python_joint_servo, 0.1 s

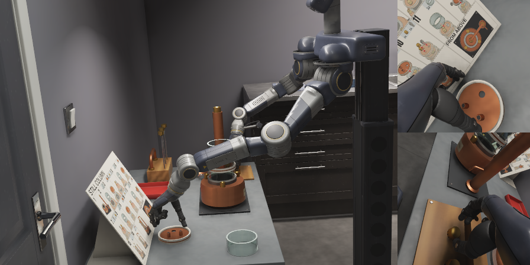R joints 80 66 -115 83 112 -48 -81, 405 -283 45, 2 5 -100, 35 93 5, 36, tips 15 22 124, 24 72 125, 6 72 125, -10 40 66, -22 39 59. L joints 28 60 -61 25 73 -47 -40, 674 308 43, -7 3 -100, -91 40 8, 96, tips 15 9 124, 23 -102 125, 6 -103 126, -10 -40 66, -21 -39 60. Torso joints 613. Base. Camera 487 1875 753, 4 -97 -24, -100 -2 -8
right.servo_j([1.388, 1.154, -2.010, 1.441, 1.950, -0.845, -1.422])
right.gripper.move(0.036)
right.move_thumb(0.015, 0.022, 0.124)
right.move_index(0.024, 0.072, 0.125)
right.move_middle(0.006, 0.072, 0.125)
right.move_ring(-0.010, 0.040, 0.066)
right.move_little(-0.022, 0.039, 0.059)
left.servo_j([0.496, 1.053, -1.063, 0.437, 1.280, -0.825, -0.700])
left.gripper.move(0.096)
left.move_thumb(0.015, 0.009, 0.124)
left.move_index(0.023, -0.102, 0.125)
left.move_middle(0.006, -0.103, 0.126)
left.move_ring(-0.010, -0.040, 0.066)
left.move_little(-0.021, -0.039, 0.060)
torso.move(0.613)
base.move(0.000, 0.000, 0.000)

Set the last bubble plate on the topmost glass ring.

right.move_index(0.023, 0.072, 0.125)
right.move_little(-0.021, 0.039, 0.058)
left.servo_j([0.501, 1.051, -1.066, 0.448, 1.276, -0.827, -0.692])
left.move_index(0.023, -0.103, 0.125)
left.move_little(-0.022, -0.039, 0.060)
